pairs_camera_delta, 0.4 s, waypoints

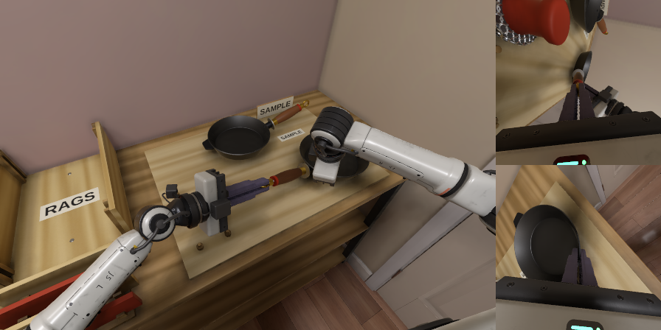R 226 32 664, 28 39 88, -33 90 -29, 5. L 36 48 581, 79 -21 57, -2 -94 -33, 5. Head -16 46. Camera 541, 0 -69 -72

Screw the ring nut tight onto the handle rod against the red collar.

R: position x=+2 y=+0 z=+2 rotation rx=-0.7 ry=+0.2 rz=+0.2 grip=-5 | L: position x=+7 y=-2 z=+5 rotation rx=+0.0 ry=+0.4 rz=+0.5 grip=-5 | head pan=+0.1 tilt=-0.1
